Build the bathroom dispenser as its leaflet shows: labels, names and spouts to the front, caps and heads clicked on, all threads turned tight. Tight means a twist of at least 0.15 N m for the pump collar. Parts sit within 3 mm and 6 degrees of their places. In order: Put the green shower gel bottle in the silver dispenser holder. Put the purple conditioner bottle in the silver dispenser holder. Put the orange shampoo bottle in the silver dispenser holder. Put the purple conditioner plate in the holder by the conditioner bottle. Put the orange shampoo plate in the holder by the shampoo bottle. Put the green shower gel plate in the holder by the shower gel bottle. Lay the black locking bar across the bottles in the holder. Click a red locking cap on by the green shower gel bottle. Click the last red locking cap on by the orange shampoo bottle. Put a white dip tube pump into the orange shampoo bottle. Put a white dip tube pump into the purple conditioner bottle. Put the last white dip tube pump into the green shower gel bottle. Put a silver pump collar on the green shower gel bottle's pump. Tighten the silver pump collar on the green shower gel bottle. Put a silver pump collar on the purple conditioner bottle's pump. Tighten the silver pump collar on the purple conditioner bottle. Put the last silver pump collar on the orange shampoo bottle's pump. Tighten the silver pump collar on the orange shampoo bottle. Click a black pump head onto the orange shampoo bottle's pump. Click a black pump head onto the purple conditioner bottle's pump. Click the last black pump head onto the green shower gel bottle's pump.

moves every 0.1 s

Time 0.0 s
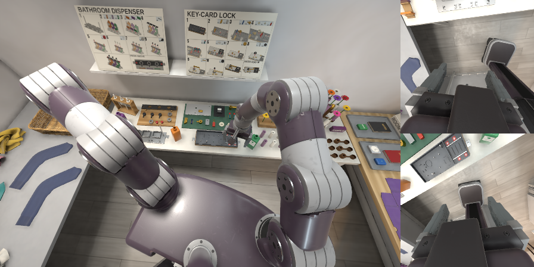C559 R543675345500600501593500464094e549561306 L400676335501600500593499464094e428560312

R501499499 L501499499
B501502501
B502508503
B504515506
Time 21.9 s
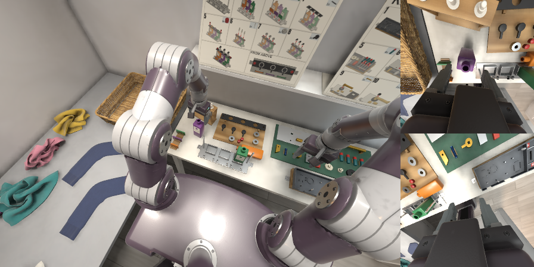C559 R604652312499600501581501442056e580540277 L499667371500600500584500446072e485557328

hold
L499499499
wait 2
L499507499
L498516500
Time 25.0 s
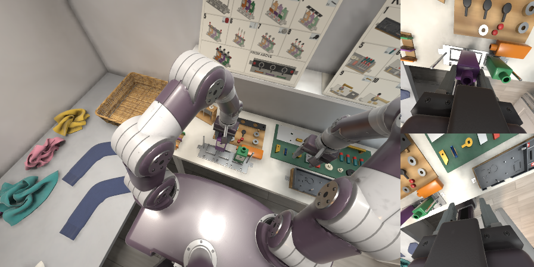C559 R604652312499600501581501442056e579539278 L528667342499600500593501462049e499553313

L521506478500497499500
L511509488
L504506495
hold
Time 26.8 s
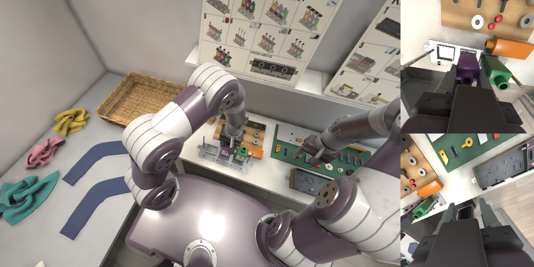C559 R604652312499600501581501442056e580540278 L534677337499600499593501464054e507560314

hold
hold
hold
hold
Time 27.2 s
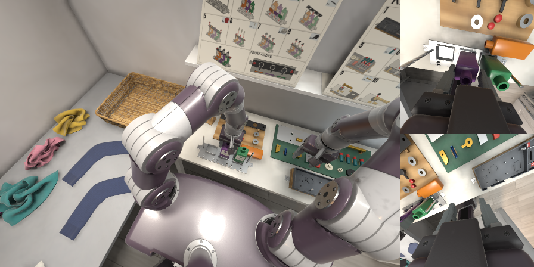C559 R604652312499600501581501442056e579540278 L533677337500600499593500464056e507560314

R505499497500502500500 L499491500
R513499494500504500500 L500482500
R523499490500507500500 L500470499
R532499487500510499500 L502464498500502500516
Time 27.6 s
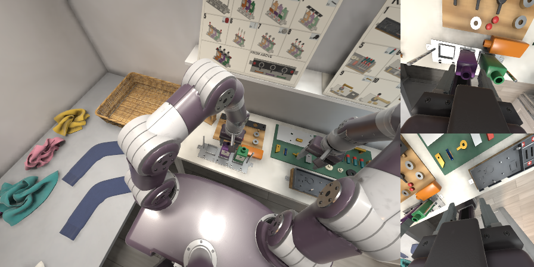C559 R609652310499600501578501437056e582540276 L534670337500600499593500465056e504556311

R539499484500512499500 L510473495500511500500
R543499482500514499500 L519487491500522500500
R541499483500513499500 L525497489500535501500
R536499485500511499500 L527500488500544500500
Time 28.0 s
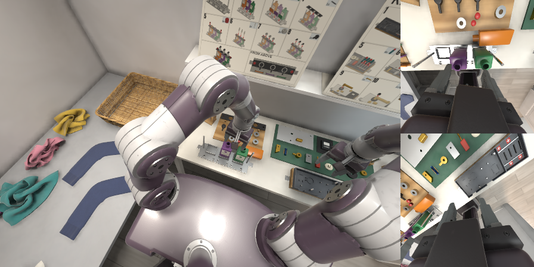C559 R626652304499600501565501424056e591543274 L541663335500600499579500439072e505553308

R526498489500509499500 L529502487500549499500
R516498492499506499500 L530502486500549499500
R507499496 L531502485500550500500
R502499499 L532503485500549500500
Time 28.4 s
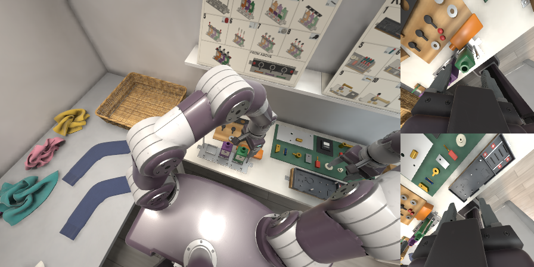C559 R634651300500600500558501419056e595544273 L553664329499600499520500402072e513556305

L533503485500549499500
L533503485500549499500
L533503486500549499500
L532503486500549499500
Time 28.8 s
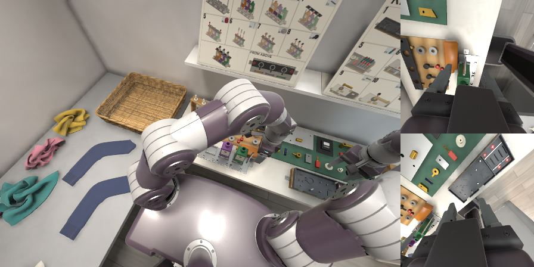C559 R634651300500600500558500419056e595544273 L568666323499600499450499413072e521562303

L533503485500549499500
L531503486500547499500
L525502488499538499500
L518501492499527498500
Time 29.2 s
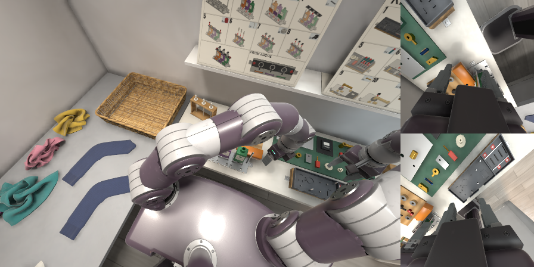C559 R634652300500600500558500419056e594544273 L580667318499600499408498461072e528569300

L509500495500515498500
hold
hold
hold
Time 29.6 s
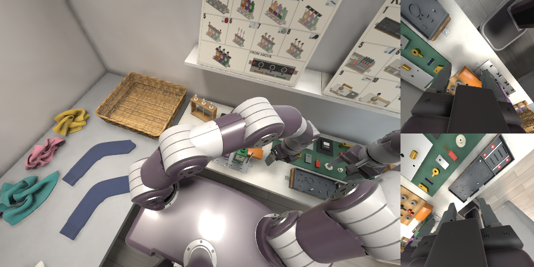C559 R634651300500600500558500419056e595544273 L583667317500600499403500474072e530570300

hold
L491498503
R498500500500501500507 L481497507
R492502503500503500500 L468494511
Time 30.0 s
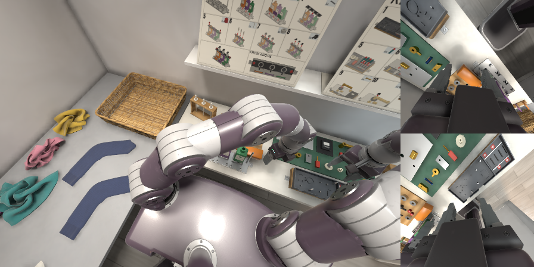C559 R634652301500600500558500418063e594544273 L580667318500600499403500474072e527568300

R485505508500505499500 L458493514
R476510514500509499500 L451491518
R467515519499514499500 L447491519
R461518522499516500500 L447491519
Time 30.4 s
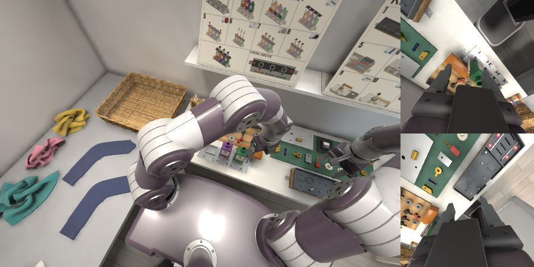C559 R625656306501600499547499412063e592545278 L561664325501600499404501474072e516558303

R459520524499517500500 L447491519
R458521525499518500500 L446491519
R457521525500518499500 L445491520
R457520525500517500500 L446491519
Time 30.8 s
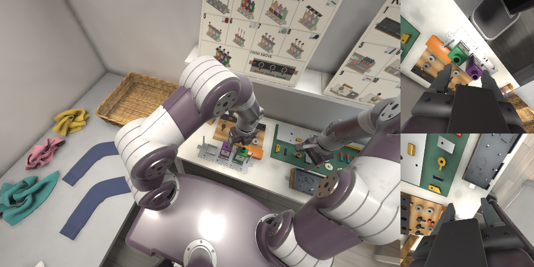C559 R609665316501600497523497403063e586549288 L540661333501600499403501474072e503551306

R456521525500518500500 L446491519
R457521525499518500500 L450492518
R457521525499518500500 L454493516
R458521525500518501500 L465495512501500502500
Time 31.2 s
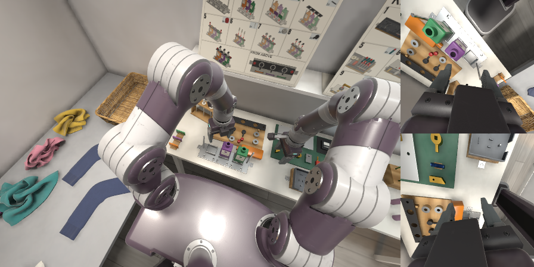C559 R591674327501600495497495400063e578556300 L519658340502600498404501474072e491546307

R459521525500517501500 L477496508
R461519523500516501500 L489497504
R465517521500515501500 L496499501
R474513516500511501500
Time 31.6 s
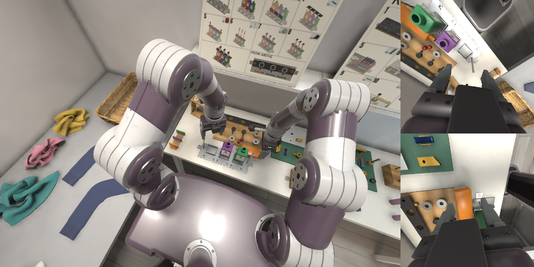C559 R575683337499600494474494404063e569564309 L513657342500600499403500474072e489545307

R482508511500507500500
R491503505501504500500
hold
hold
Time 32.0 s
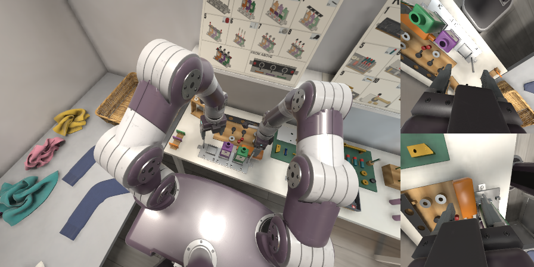C559 R570685340499600494467494406063e566567311 L513657342500600499403500474072e489545307

hold
hold
R499507500501500500503
R498514500
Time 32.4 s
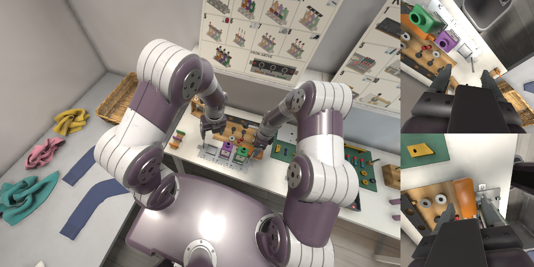C559 R570686340498600494467494406066e566567311 L513657342500600499404500474072e489545308

R498518500501499500500
R498519501
R499520500501500500500
R499518499
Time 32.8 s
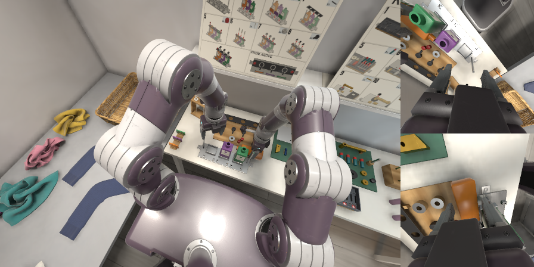C559 R570694340498600495468495406066e566574315 L513657342500600499404500474072e489545307

R500514499
R500509499
R500504500
hold
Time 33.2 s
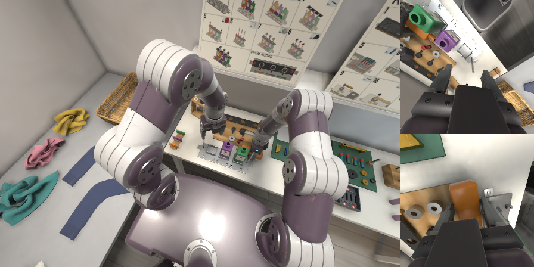C559 R570699340498600495467495406066e567578316 L513657342500600499404500474072e489545307

hold
R500499499500500500472
hold
hold
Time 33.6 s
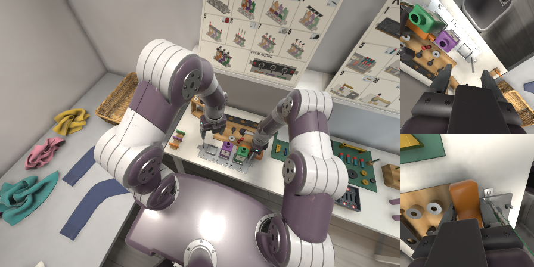C559 R570699340498600495467495406054e567578316 L513657342500600499404500474072e489545308

hold
L500499499
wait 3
R500491500
R501482500501500500500
R505473501502500500490
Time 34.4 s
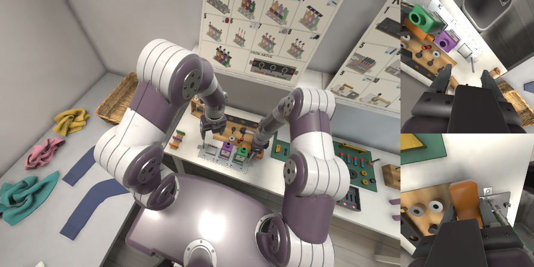C559 R570696340498600496467496406053e567575315 L513657342500600499404500474072e489545307

R510468500503500499490
R520472497507500498490
R529479493513500496500
R533485491520500493500
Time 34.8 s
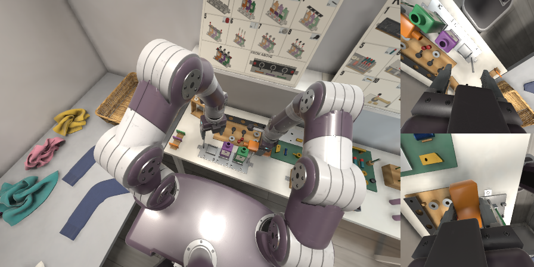C559 R578685340501600507468507406052e571564308 L513657342500600499403500474072e489545307

R531487490526500490500
R523489488529501488500
R518490486529501488500
R508492484528504494500e515514497
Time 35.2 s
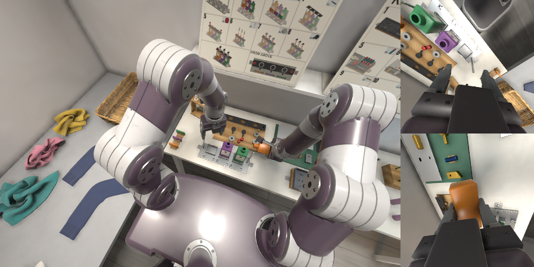C559 R588680336515588544471547417052e576561301 L513657342500600499404500474072e489545308

R500494484526506503500e522521499
R494497485523507513500e530525498
R491499486521508520500
R491500487520508524500
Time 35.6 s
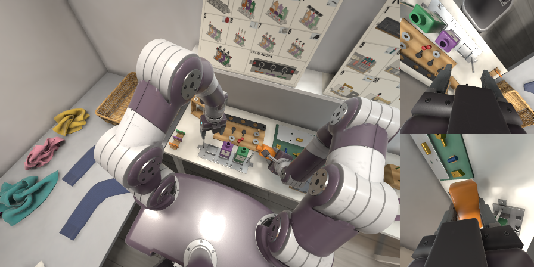C559 R587679329510571569455566439052e587570299 L513657342500600499404500474072e488545308

R492501488519508525500
R493501489518507526500
R494502489518507526500
R495502490518507526500
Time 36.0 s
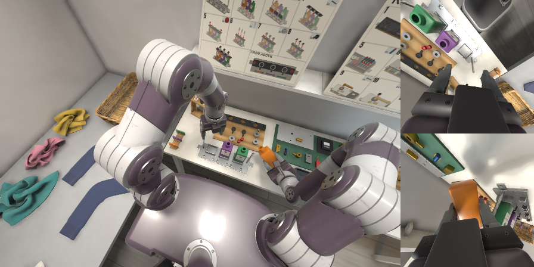C559 R585679325496553585427557461052e605585292 L513657343500600499404500474072e488545308

R496503490518507526500
R497503489518507526500
R498503489517507525500
R499503489517506525500
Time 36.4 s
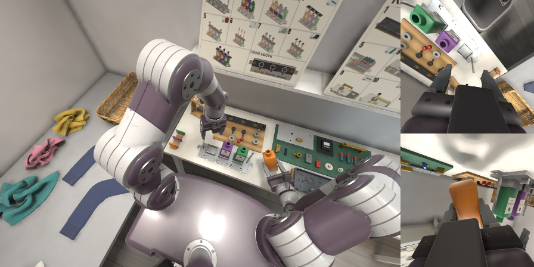C559 R584681321490528596407533481052e617604280 L513657343500600499404500474072e488545308

R500503489517506525500
R500503490516506523500
R500502492514505519500
R499501495509503511500
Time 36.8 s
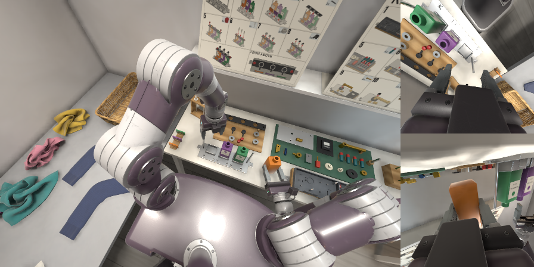C559 R585682317493503600400503493052e620622271 L513657343500600499404500474072e488545308

hold
hold
hold
hold
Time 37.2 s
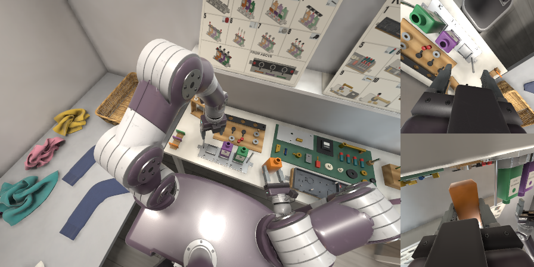C559 R585683317494500600400500494052e620624270 L513657343500600499404500474072e488545308

R499506499
R499513499
R499516499
R499514500
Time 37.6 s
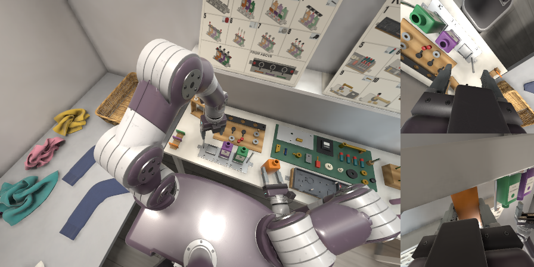C559 R585688317494499600400500494052e619629270 L513657343500600499404500474072e488545308

R499511500
R499507499
R499504499
hold
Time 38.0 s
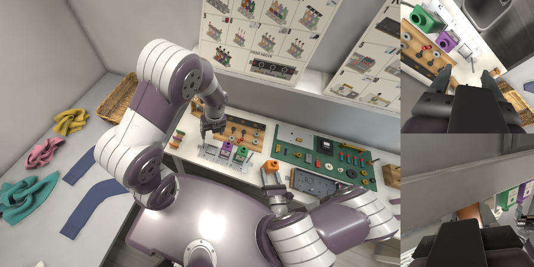C559 R585691317494499600400501494052e618632269 L513657343500600499404500474072e488545308

hold
hold
R499500499500500501522
hold
hold
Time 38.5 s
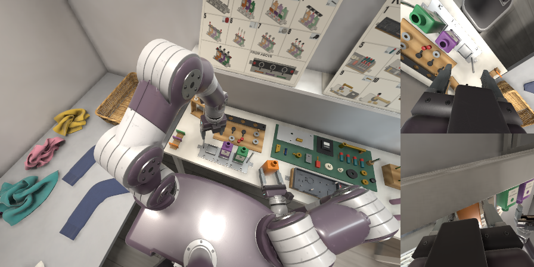C559 R585691316494499600400500494074e618632269 L513657343500600499404500474072e488545308

hold
R499499500
hold
hold
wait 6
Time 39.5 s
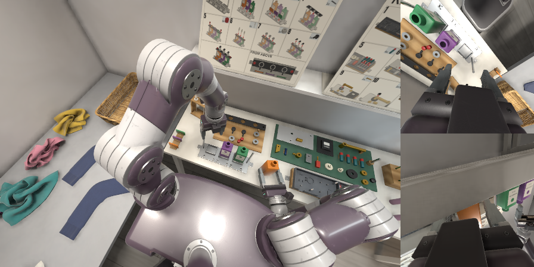C559 R585691317494499600400500494074e618632270 L513657343500600499404500474072e488545308

R500495493
R500489485
R500483477
R502480473499500498500
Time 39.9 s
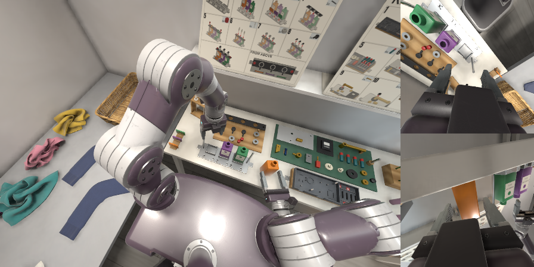C559 R585687310494500600400500494074e622629259 L513657343500600499404500474072e488545308

R507479478494499490500
R512480486487499481500
R516481492482498474500
R519482495479497470500
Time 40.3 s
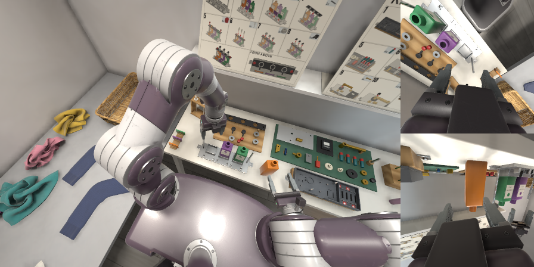C559 R591679304496521598404527490074e625610247 L513657343500600499404500474072e488545308

R521482496478496469500
R523482496478496468500
R523482496478496469500
R525481496477496469500 L500499499
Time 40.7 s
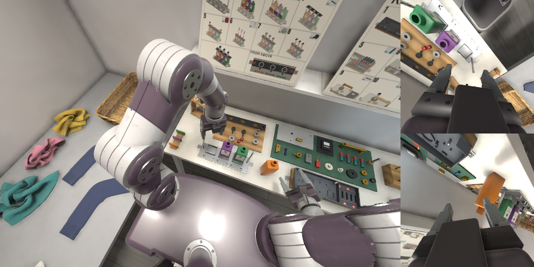C559 R601671302508551586426561471074e619581254 L513657343500600499404500474072e488545308

R527481497477495470500 L505500497500501500500
R528482498476495471500 L513501494500502500500
R531482499475496471500 L524502489500503500500
R533482500474496472500 L534503486500505499500
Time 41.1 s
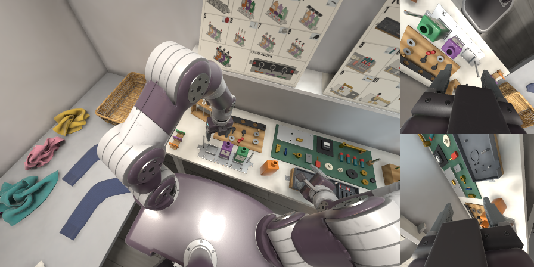C559 R614664302529569566458571444074e603558263 L521657340499600499403499477072e492546307

R537481503473496473500 L541504483500506499500
R538481505473496477500 L545504481500506499500
R533483505475493485500 L547504480499507500500
R526486504475490494500 L548505480499507499500
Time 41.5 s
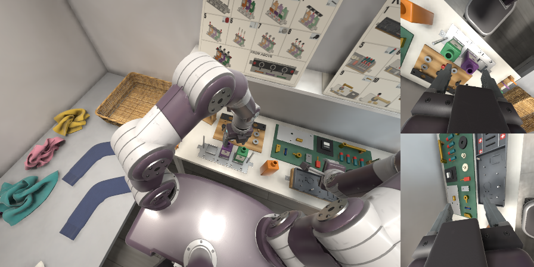C559 R628657303545579542483554418074e588546268 L540659332498600499401498486072e502550306

R517491501473484504500 L548505480500507499500
R508493498470479511500 L547505480500507499500
R506494494470475513500 L547504480500507499500
R505494494474471513500 L547504480500506499500
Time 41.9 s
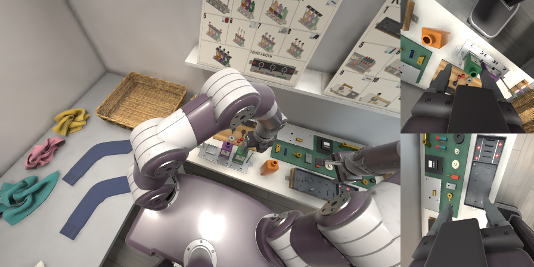C559 R631654302524596517507515401074e586542269 L559662325498600500400498496072e514556303

R503496496480466513500 L547505480500507499500
R501497497486464512500 L546506480499507499500
R500497497489466511500 L542507482499507499500
R500497498492472508500 L535508485500506498500
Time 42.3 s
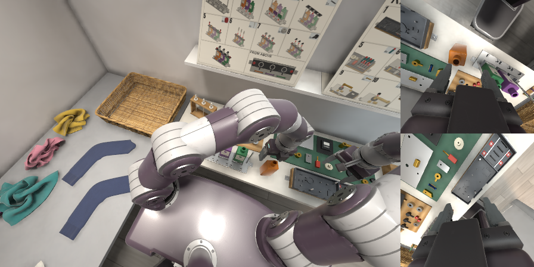C559 R632653301503600503552501415074e592544272 L578664318498600499400498506072e525565300

R500499498496484505500 L524510489
L513510494
L504506497500500499500
R498499499500500499500
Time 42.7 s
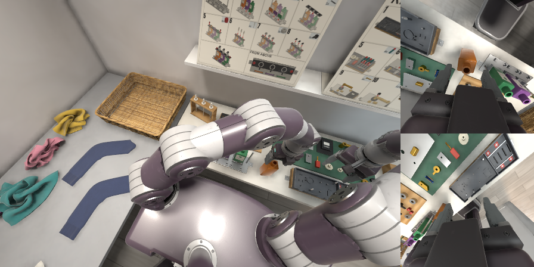C559 R632653301500600501560501420074e594545273 L583668315499600500400499508072e530570298

hold
L499499500
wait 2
R499498500
hold
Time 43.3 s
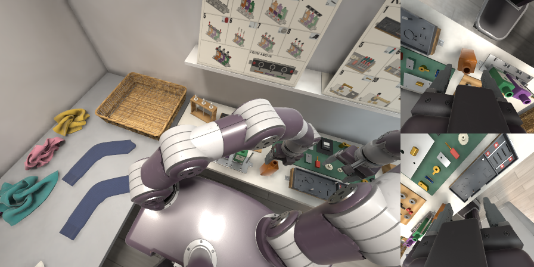C559 R632653301500600501560501420074e593545273 L583668315499600500400499508072e530570299

L499501499
L499506500
L500513500
L499518500
